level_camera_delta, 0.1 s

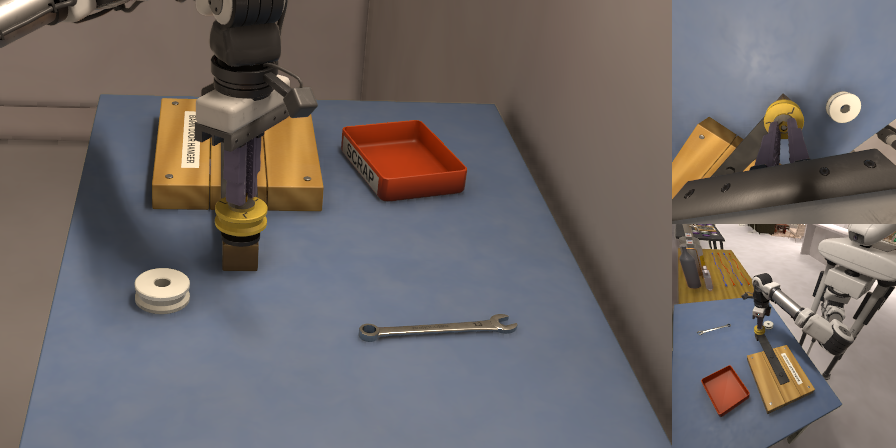R -65 584 1088, 0 100 0, -51 0 -86, 12. Base. Camera 679, 3 50 87, 100 -7 0

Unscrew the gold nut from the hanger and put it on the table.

R500500500500496500488 B500500500
